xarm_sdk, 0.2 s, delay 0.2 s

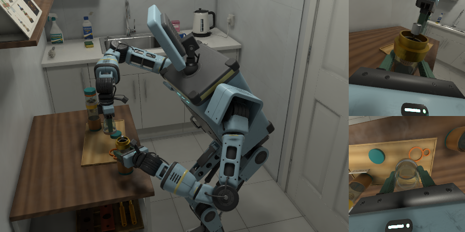R 493 -150 135, 1 0 -100, 10 99 0, 58. L 486 32 107, 29 -94 -15, -96 -30 -1, 58. Base. Camera 776 1268 939, -35 -81 -47, -91 41 -2
right.set_servo_cartesian([492.7, -150.4, 135.3, 179.8, 0.6, 174.0])
right.set_gripper_position(444)
left.set_servo_cartesian([486.1, 31.6, 107.1, -177.5, -81.4, -75.3])
left.set_gripper_position(445)
base.move(0.0, 0.0, 0.0)

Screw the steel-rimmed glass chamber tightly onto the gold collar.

right.set_servo_cartesian([494.2, -61.4, 203.1, 179.7, 0.6, 202.1])
right.set_gripper_position(356)
left.set_servo_cartesian([485.5, 31.3, 102.4, -176.3, -80.6, -76.7])
left.set_gripper_position(362)
